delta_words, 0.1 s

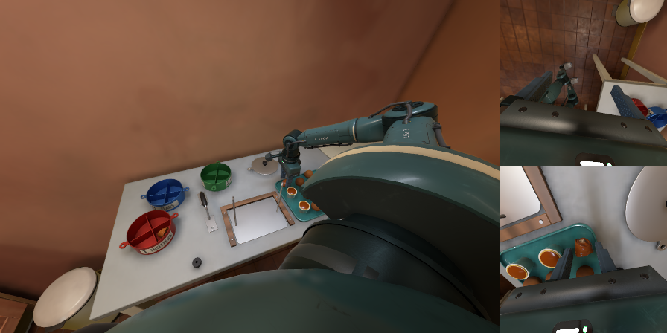R 156 536 510, 0 100 1, -26 -1 97, 42. L -470 336 -88, 0 100 0, -23 1 97, 110. Base. Head -44 42. Camera 574, 0 67 75, 100 0 0

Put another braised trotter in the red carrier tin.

R down 9 tipaway 0 L right 0 B500500500 E501500
